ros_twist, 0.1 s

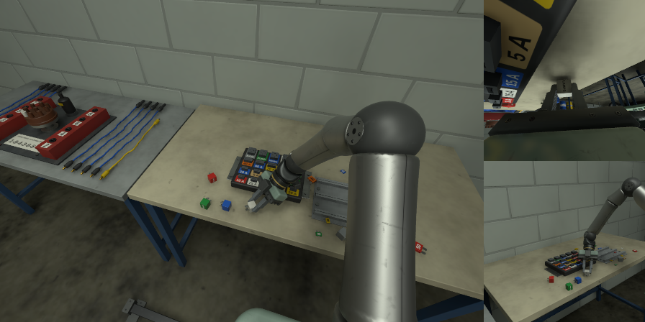R 440 256 22, -38 52 -76, -80 -60 -1, 27. Base. Camera 11 173 688, 67 20 -71, 28 -96 0

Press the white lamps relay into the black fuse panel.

twist: {linear: {x: 0.026, y: -0.007, z: 0.142}, angular: {x: -0.43, y: -0.40, z: 0.35}}
gripper: {position: 0.000}
cmd_vel: {linear: {x: 0.000, y: 0.000}, angular: {z: 0.00}}
